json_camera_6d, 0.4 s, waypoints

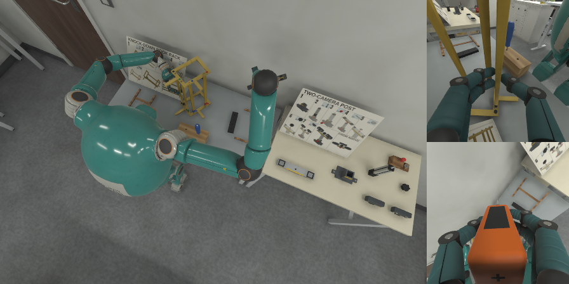R 173 -225 823, 12 -25 96, 32 93 20, 35, tips 0 -26 145, 12 26 145, -12 26 146. L -207 -310 1295, 53 83 16, -81 56 -20, 7, tips 0 12 146, 12 -12 147, -12 -12 147. Base. Camera 1295, 1 -33 -94
{"right": {"position": [0.173, -0.225, 0.823], "rotation": [0.940, -0.284, -0.187, 0.319, 0.927, 0.199], "gripper": 0.035, "thumb": [0.000, -0.026, 0.145], "index": [0.012, 0.026, 0.145], "middle": [-0.012, 0.026, 0.146]}, "left": {"position": [-0.207, -0.310, 1.295], "rotation": [0.250, 0.022, -0.968, -0.808, 0.555, -0.196], "gripper": 0.007, "thumb": [0.000, 0.012, 0.146], "index": [0.012, -0.012, 0.147], "middle": [-0.012, -0.012, 0.147]}, "base": [0.000, 0.000, 0.000]}

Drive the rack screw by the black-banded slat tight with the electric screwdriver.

{"right": {"position": [0.172, -0.225, 0.822], "rotation": [0.940, -0.284, -0.188, 0.319, 0.927, 0.198], "gripper": 0.020, "thumb": [0.000, 0.006, 0.130], "index": [0.012, -0.003, 0.134], "middle": [-0.012, 0.000, 0.136]}, "left": {"position": [-0.207, -0.310, 1.295], "rotation": [0.250, 0.022, -0.968, -0.808, 0.555, -0.196], "gripper": 0.000, "thumb": [0.000, -0.020, 0.125], "index": [0.012, 0.015, 0.133], "middle": [-0.012, 0.014, 0.133]}, "base": [0.000, 0.000, 0.000]}
